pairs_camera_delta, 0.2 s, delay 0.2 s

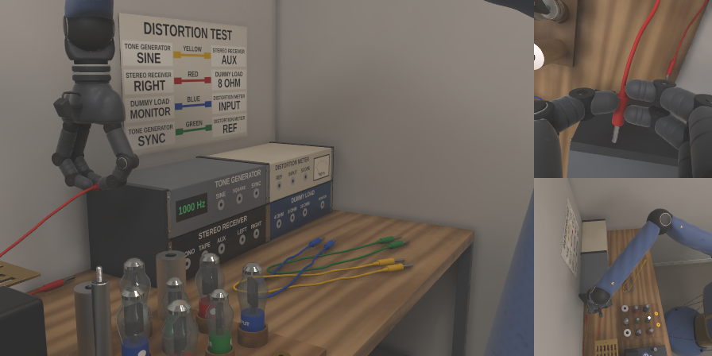R -285 17 943, -1 98 21, -92 -9 39, 5, tips 0 -16 159, 15 12 160, -15 12 161. Base. Camera 403, 0 -98 -19

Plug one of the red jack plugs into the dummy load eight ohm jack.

position x=+103 y=-15 z=+15 rotation rx=-0.7 ry=-8.0 rz=-1.9 grip=-5 thumb thumb_x=+0 thumb_y=+4 thumb_z=-2 index index_x=+0 index_y=-3 index_z=-2 middle middle_x=+0 middle_y=-4 middle_z=-2 | base forward=+0 left=+0 turn_left=+0.0
